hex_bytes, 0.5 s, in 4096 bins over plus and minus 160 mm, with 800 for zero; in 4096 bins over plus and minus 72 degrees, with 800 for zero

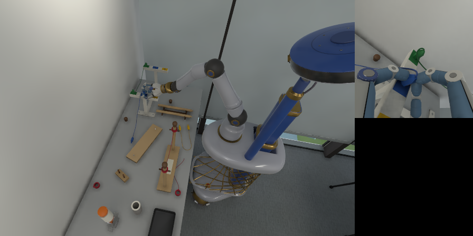R -187 946 964, -90 40 16, 9 -20 98, 8, tips 0 -17 132, 7 7 130, -5 8 130. Base. Camera 1175, 4 78 62, 100 -5 0

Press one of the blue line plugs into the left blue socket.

84180C7D9800800800FFF800800800800800800800800800800800800
